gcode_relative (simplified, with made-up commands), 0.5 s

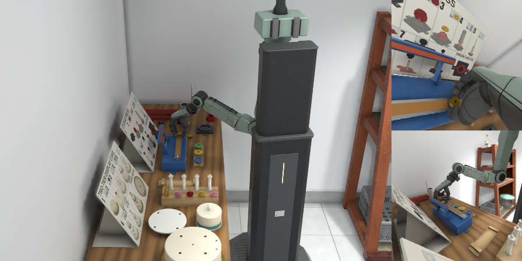R 365 430 93, 0 0 -100, 69 72 0, 34, tips 19 30 149, 31 83 150, 8 83 150, -13 48 79. Base. Camera -1984 664 1388, 87 -12 -48, -14 -99 0

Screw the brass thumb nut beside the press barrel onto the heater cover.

G91 G1 X-0.4 Y-0.1 Z-0.5 A0.0 B0.5 C0.6 S17.5
M100 (thumb) 0.2 8.5 -0.6
M100 (index) 0.1 -8.8 0.6
M100 (middle) 0.0 -9.3 0.0
